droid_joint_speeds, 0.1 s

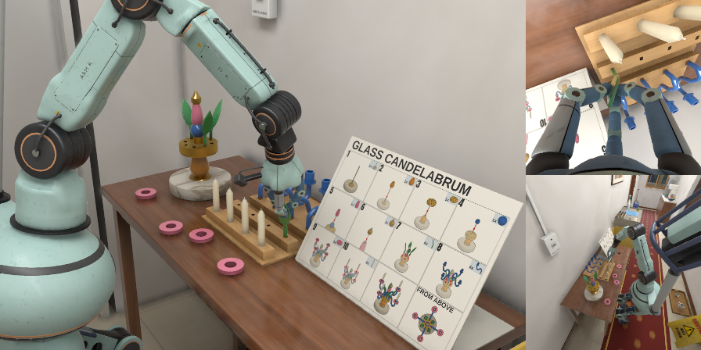R joints 57 22 108 37 50 -115, 307 -346 113, 27 16 -95, 80 52 31, 1, tips 0 -10 146, 7 6 144, -4 6 146. Torso joints 175. Base. Camera -538 -1146 669, 65 66 -38, 71 -70 -1

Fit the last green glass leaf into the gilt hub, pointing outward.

[0.00, -0.04, 0.01, -0.01, 0.02, 0.03, 0.88, 0.000, 0.000, 0.000, 0.000, 0.000, 0.000, 0.000, 0.000, 0.000, 0.000, 0.000, 0.000, 0.00]
